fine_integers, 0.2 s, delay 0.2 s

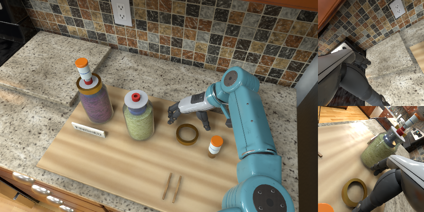R 496 -452 89, -1 0 -100, 34 94 0, 96, tips 15 -12 123, 23 106 124, 6 100 126. L 549 101 325, 0 0 -100, -100 0 0, 96, tips 15 12 123, 21 -106 124, 4 -106 125. Camera 111 -337 702, 60 -4 -80, -8 -100 -1
49563,-45202,8921,-5431,-30881,10,9600,1502,-1210,12305,2312,10595,12421,580,9978,12572,54941,10095,32524,22220,-22203,-7,9600,1519,1197,12310,2118,-10567,12424,408,-10621,12529

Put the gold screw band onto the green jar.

49485,-45269,7924,-5433,-30878,8,9367,1499,-737,12395,2358,10091,12524,626,9985,12532,54940,10101,32526,22222,-22199,-7,9600,1519,1197,12310,2118,-10567,12424,408,-10621,12529
